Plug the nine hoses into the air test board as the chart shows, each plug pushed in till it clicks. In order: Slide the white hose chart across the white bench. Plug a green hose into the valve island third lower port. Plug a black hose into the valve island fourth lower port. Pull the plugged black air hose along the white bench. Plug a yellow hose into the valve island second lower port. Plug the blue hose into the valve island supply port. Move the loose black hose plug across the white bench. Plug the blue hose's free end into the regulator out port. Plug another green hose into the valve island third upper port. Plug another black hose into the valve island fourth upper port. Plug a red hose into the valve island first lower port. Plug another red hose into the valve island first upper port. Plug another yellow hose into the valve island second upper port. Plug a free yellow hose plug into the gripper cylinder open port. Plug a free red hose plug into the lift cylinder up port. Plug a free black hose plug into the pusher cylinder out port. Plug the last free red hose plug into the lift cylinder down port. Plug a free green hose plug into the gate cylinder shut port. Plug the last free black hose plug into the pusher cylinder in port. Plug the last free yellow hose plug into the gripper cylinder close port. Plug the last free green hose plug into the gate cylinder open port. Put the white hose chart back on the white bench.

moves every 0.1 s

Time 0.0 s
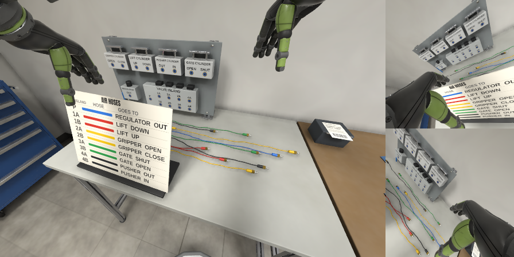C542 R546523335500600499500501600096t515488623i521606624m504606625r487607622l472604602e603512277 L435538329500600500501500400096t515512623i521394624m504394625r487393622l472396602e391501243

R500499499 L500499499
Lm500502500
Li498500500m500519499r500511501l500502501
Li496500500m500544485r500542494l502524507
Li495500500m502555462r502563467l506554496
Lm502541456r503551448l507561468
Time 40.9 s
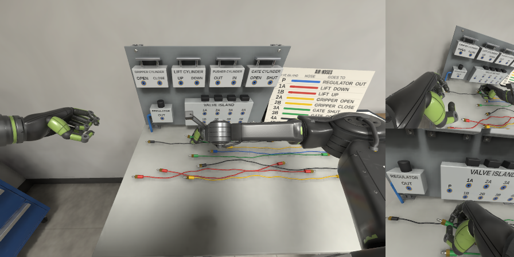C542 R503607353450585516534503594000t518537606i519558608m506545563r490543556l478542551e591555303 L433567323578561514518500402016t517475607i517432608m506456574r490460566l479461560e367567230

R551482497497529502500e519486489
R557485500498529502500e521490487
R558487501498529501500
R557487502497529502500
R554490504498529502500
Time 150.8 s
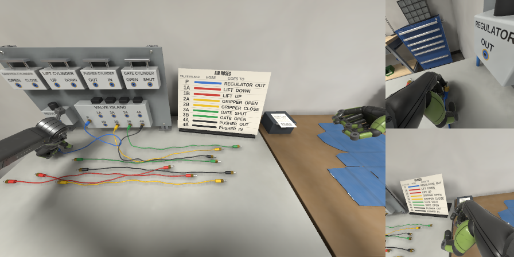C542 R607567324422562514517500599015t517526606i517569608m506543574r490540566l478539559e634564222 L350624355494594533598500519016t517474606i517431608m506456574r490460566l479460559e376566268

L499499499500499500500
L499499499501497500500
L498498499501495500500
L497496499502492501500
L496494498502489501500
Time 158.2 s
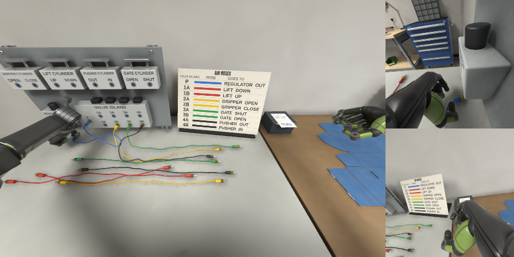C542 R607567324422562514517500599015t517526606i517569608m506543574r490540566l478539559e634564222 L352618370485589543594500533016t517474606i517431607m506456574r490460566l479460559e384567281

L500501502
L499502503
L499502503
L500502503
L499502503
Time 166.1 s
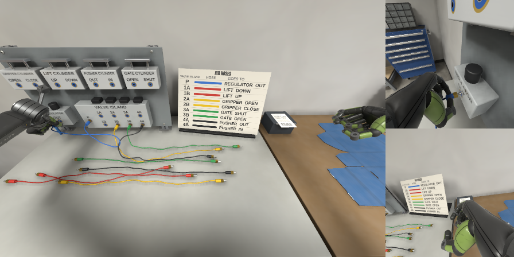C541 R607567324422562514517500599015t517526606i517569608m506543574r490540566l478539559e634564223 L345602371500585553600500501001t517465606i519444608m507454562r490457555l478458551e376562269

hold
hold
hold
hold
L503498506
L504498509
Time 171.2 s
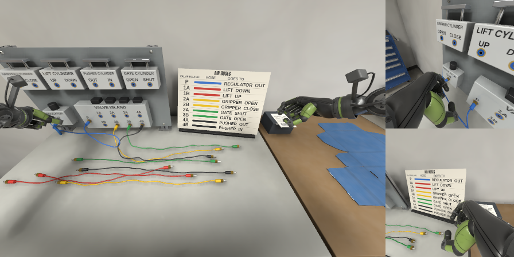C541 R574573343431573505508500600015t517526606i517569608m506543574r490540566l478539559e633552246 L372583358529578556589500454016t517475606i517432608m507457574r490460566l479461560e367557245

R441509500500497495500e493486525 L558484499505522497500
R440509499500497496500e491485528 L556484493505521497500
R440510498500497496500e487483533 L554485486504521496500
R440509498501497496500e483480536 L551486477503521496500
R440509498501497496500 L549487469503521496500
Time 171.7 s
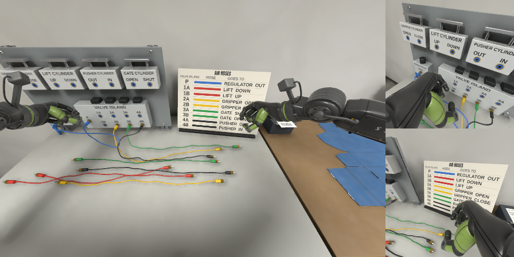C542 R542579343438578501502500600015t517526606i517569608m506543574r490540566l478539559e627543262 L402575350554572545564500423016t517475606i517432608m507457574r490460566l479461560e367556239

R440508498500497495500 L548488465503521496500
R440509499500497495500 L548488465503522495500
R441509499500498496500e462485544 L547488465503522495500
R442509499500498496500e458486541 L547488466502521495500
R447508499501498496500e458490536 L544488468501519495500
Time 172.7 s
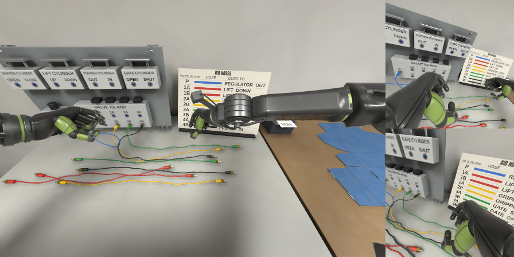C542 R499587343448586497494500600015t517526606i517569608m506543574r490540566l478539559e597532295 L437566323577562514517501401016t517475606i517432608m507457574r490460566l479461560e367555228

hold
hold
hold
R502499499
R504499499 L502498499
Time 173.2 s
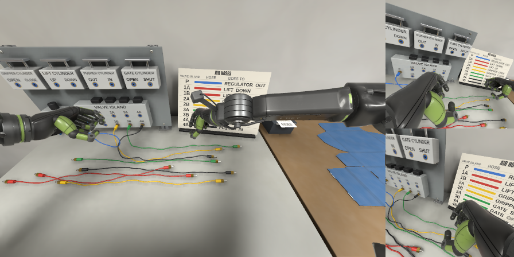C542 R500587343448585497494500600015t517526606i517569608m506543574r490540566l478539559e597532295 L437566324578562514517500401016t517475606i517432608m507457574r490460566l479461560e367555228

L503498499
hold
hold
hold
B500501500
L501499499 B500506500
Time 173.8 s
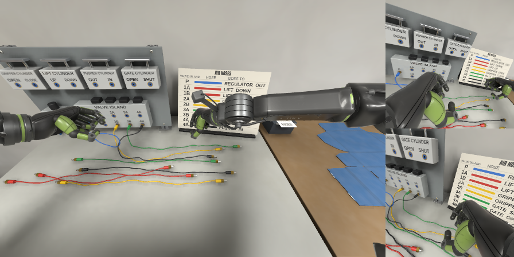C542 R500587343448585497494500600015t517526606i517569608m506543574r490540566l478539559e598532294 L438566324577562514517500401016t517475606i517432608m507457574r490460566l479461560e366555228

B500513500
B499520500
B499527500
B499534500
B499540500
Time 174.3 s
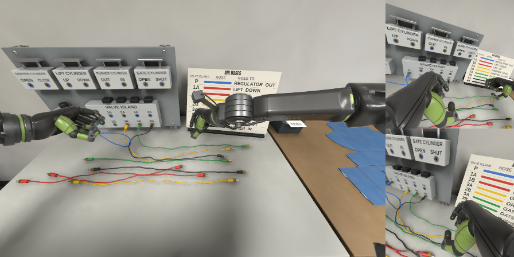C542 R500587343448585497494500600015t517526606i517569608m506543574r490540566l478539559e599532295 L437566324577562514517500401016t517475606i517432608m507457574r490460566l479461560e368555228

B498545500
B498550500
B498554499
B498557499
B498560500
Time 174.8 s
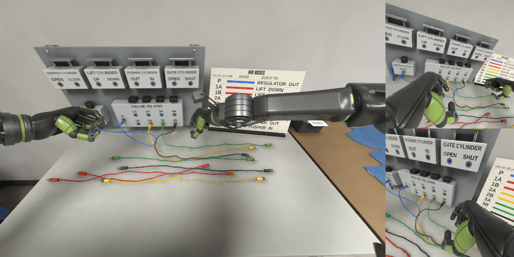C542 R500587343448585497494500600015t517526606i517569608m506543574r490540566l478539559e601532295 L437566324577562514517500401016t517475606i517432608m507457574r490460566l479461560e370555228

B498562500
B498563500
B498564500
B497563500
B497561500
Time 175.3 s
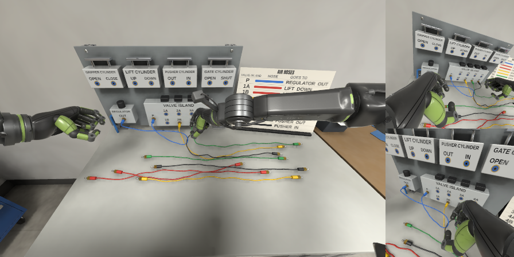C542 R500587343448586497494500600015t517526606i517569608m506543574r490540566l478539559e601532295 L438567324578562513517500401016t517475606i517432608m507457574r490460566l479461560e370555228

B498558500
L503498499500500500500 B498556500
B498552500
L501499499 B499547500
B499542500
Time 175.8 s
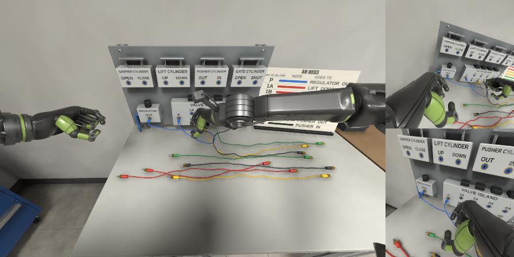C541 R500587343448586497494500600015t517526606i517569608m506543574r490540566l478539559e601532294 L438566324578561513517500401016t517475606i517432608m507457574r490460566l479461560e370555229

B499537500
B499530500
B499523500
B499516500
B500510500
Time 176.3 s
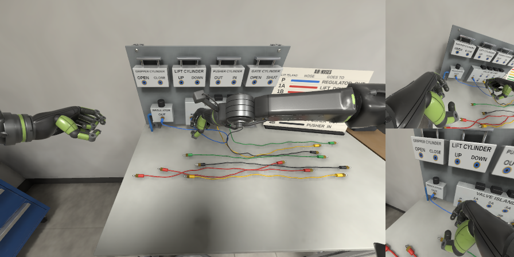C542 R501587343448586497494500600015t517526606i517569608m506543574r490540566l478539559e600532294 L438566324578561513517500401016t517475606i517432608m507457574r490460566l479461560e368555229

hold
hold
hold
hold
hold
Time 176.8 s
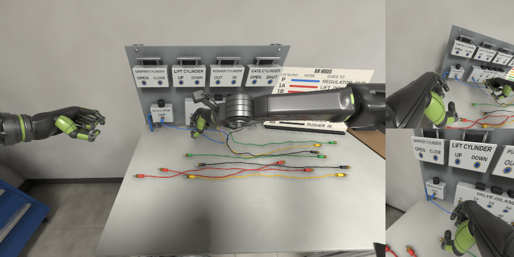C542 R500587343448585497494500600015t517526606i517569608m506543574r490540566l478539559e598532294 L438566324578562513517500401016t517475606i517432608m507457574r490460566l479461560e366555228

hold
hold
hold
R502503499
R501508499
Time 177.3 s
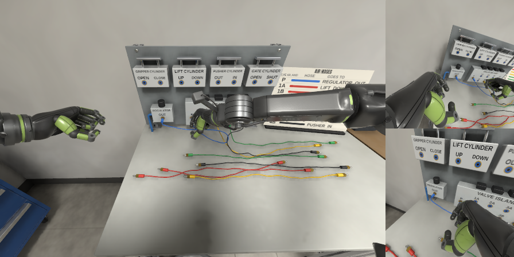C542 R500588343448585497494500600015t517526606i517569608m506543574r490540566l478539559e598533295 L438566324578562513517500401016t517475606i517432608m507457574r490460566l479461560e366555228

R501515499
R501521499
R501525499
R501528499
R501529499
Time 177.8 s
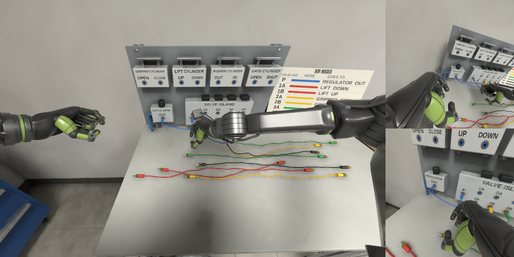C542 R500602343448585497494500600015t517526606i517569608m506543574r490540566l478539559e597541297 L438566324578562513517500401016t517475606i517432608m507457574r490460566l479461560e367555228

R501529500
R501528500e499517504
R502527499
R502524498
R501519499
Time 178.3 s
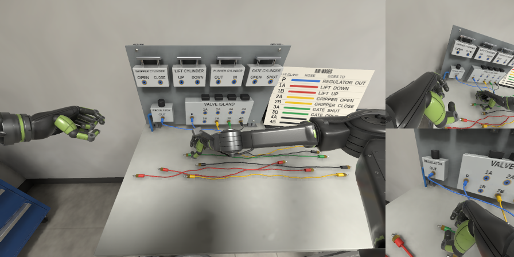C542 R500616343448585497494500600015t517526606i517569608m506543574r490540566l478539559e597551299 L438566324578561513517500401016t517475606i517432608m507457574r490460566l479461560e367555228

R501510499
hold
R501499499
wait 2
R501501500
R500503500500499500500
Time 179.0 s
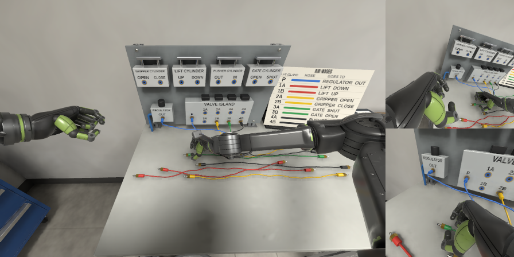C542 R500618343448585497494500600015t517526606i517569608m506543574r490540566l478539559e596553300 L438566324578561513517500401016t517475606i517432608m507457574r490460566l479461560e367555228

R499503500
R499503501500499500500
R500503501
R500503500501499500500
R500503500501498500500
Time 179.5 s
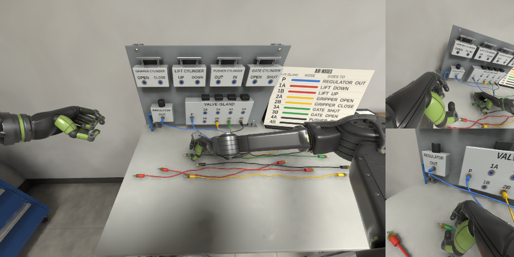C542 R499620344448585496492500600015t517526606i517569608m506543574r490540566l478539559e595555300 L438566324578561513517500401016t517475606i517432608m507457574r490460566l479461560e367555228

R500503501
R500504500
R501504499
R501504499500500501500
R501504500
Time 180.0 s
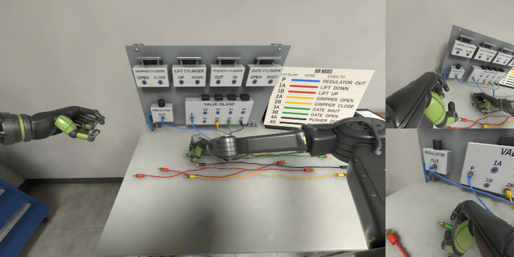C542 R499623344448585495491500600015t517526606i517569608m506543574r490540566l478539559e595557301 L438566324578562513517500401016t517475606i517432608m507457574r490460566l479461560e367555228

R501504500
R501504499
R501504499
R501504499
R501504499
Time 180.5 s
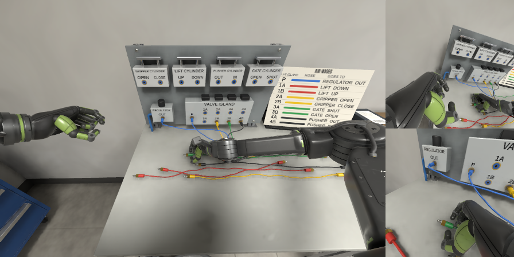C542 R499625344447585495491500600015t518526606i517569608m506543574r490540566l478539559e595559301 L438566324578562513517500401016t517475606i517432608m507457574r490460566l479461560e367555228

R501499499
hold
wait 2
Rt499500500
hold
Rt499502500i500497500
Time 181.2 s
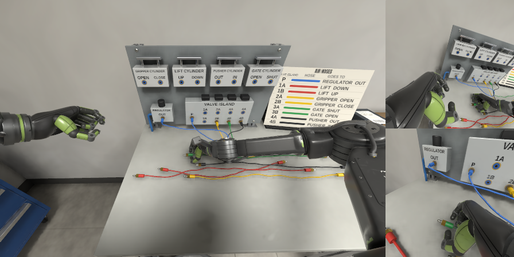C542 R499625344448585495491500600015t517526606i517568608m506543574r490540566l478539559e595559301 L438566324578562513517500401016t517475606i517432608m507457574r490460566l479461560e367555228

R501500500500501500500t500505500i500495500
R501501500500502499500
R500501500t500501500i500499499
Rt500506498i501493497m500500498r500501499l501500499
Rt501513494i503486492m500500497r500500497l501500497
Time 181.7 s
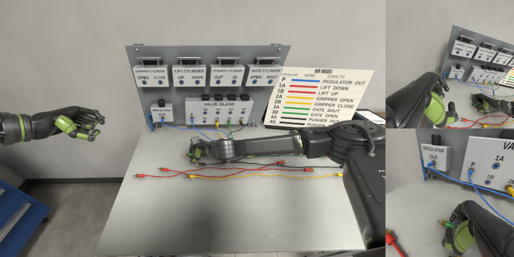C542 R499626345448586496492500600005t518532605i518561606m506543573r490540565l479539559e594559301 L438566324578561513517500401016t517475606i517432608m507457574r490460566l479461560e367555228

Rt502519491i504481490m500500497r500500497
Rt501513494i502488494m500500497r500500497
Rt501509497i502491497m500500497r500500497l501500498
Rt500505498i501494498m500500497l500500498
Rt501509495i502491495m500500497r500500497l500500498
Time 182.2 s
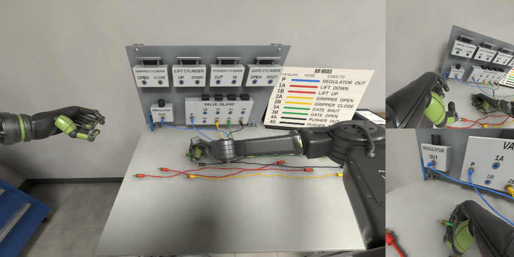C542 R499626345448586496493500600000t518536605i519558606m506543568r490540561l479540555e594559301 L438566324578562513517500401016t517475606i517432608m507457574r490460566l479461560e366555228

Rt501511494i502489494m500500497l500500498
Rt501509495i502491495m500500497r500501497l500501498
Rt501509496i501490496m500500497l500501498
Rr500501498l500501498
Rm500501498
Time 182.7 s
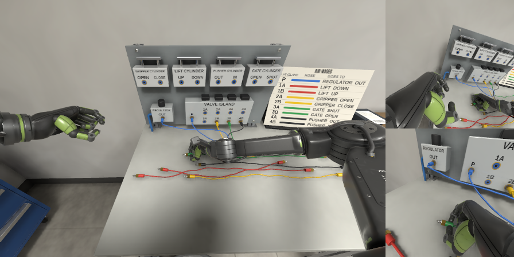C542 R499626345448586496492500600000t518536605i520558607m506544564r490541557l478541552e594559301 L437566324578561513517500401016t517475606i517432608m507457574r490460566l479461560e367555228

Rt501511494i501488493r499501499l500501499
R501499499t502514493i502486492m500501499
R501497499t502515492i503485491r499501499
R502489499500503501500t501510495i502489494m500501499r500501499l500501499
R502479499499506501500t501508496i502491495
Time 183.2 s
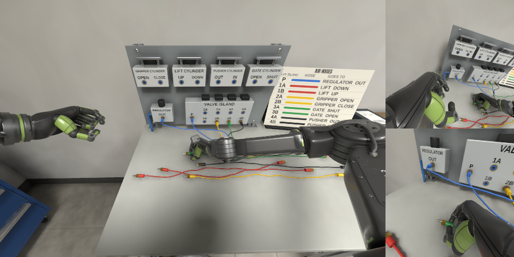C542 R499623344448585497495500600000t518536605i518558607m506545562r490542556l478542551e595558301 L438566324578562513517500401016t517475606i517432608m507457574r490460566l479461560e367555228

R504468499499512501500r500502499
R507458500499518501500r500501500
R516455502498523501500t501510495i502490494m500500501l500499501e503473497
R526455505497526501500t501513493i502488492
R536457507497527501500t502515492i503486491
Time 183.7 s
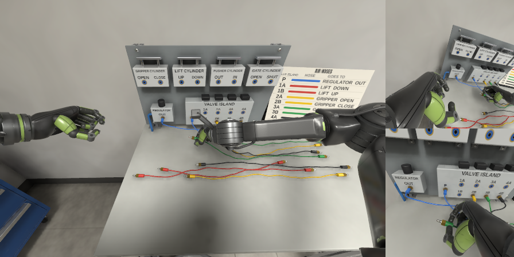C542 R508601347449585515534504594000t518536605i521558607m506545563r490543556l478542551e596547299 L438566324578561513517500401016t517475606i517432608m507457574r490460566l479461560e367555228

R542460508498528501500t502517490i502483489
R547466510498528501500t503519488i502482487
R549472511498528502500t503520486i504481486
R551480513498528502500t503520487
R552487514498528502500t503521486i505479486e510492490
